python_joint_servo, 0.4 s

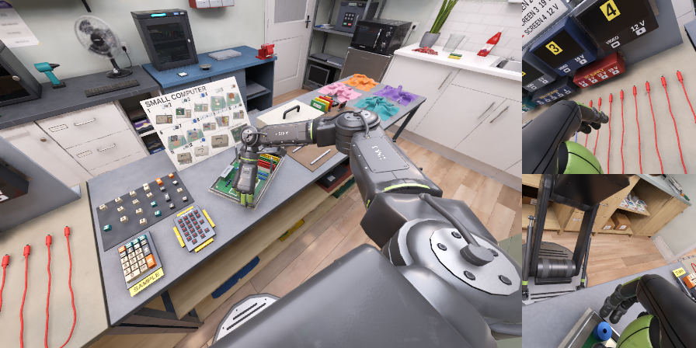R joints 83 39 -103 81 -55 79 75, 429 -173 38, 0 0 -100, -74 67 0, 30, tips 15 25 124, 24 70 125, 6 70 125, -10 41 62, -22 40 56. L joints -11 67 40 129 55 -104 48, 350 470 219, 0 0 -100, -82 -57 1, 96, tips 15 12 123, 21 -106 124, 4 -106 125, -13 -107 122, -28 -104 102. Torso joints 463. Base. Head -28 48. Camera 92 -36 570, 59 -32 -74, -47 -88 0
right.servo_j([1.453, 0.689, -1.802, 1.411, -0.958, 1.372, 1.302])
right.gripper.move(0.030)
right.move_thumb(0.015, 0.025, 0.124)
right.move_index(0.024, 0.070, 0.125)
right.move_middle(0.006, 0.070, 0.125)
right.move_ring(-0.010, 0.041, 0.062)
right.move_little(-0.022, 0.040, 0.056)
left.servo_j([-0.196, 1.162, 0.703, 2.250, 0.956, -1.811, 0.833])
left.gripper.move(0.096)
left.move_thumb(0.015, 0.012, 0.123)
left.move_index(0.021, -0.106, 0.124)
left.move_middle(0.004, -0.106, 0.125)
left.move_ring(-0.013, -0.107, 0.122)
left.move_little(-0.028, -0.104, 0.102)
torso.move(0.463)
base.move(0.000, 0.000, 0.000)
head.move(-0.490, 0.837)

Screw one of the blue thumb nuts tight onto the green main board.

right.servo_j([1.483, 0.462, -1.859, 1.312, -1.146, 1.724, 0.701])
right.gripper.move(0.028)
right.move_index(0.024, 0.068, 0.125)
right.move_middle(0.007, 0.068, 0.125)
right.move_ring(-0.010, 0.041, 0.065)
right.move_little(-0.022, 0.040, 0.058)
left.servo_j([-0.198, 1.159, 0.706, 2.252, 0.955, -1.812, 0.832])
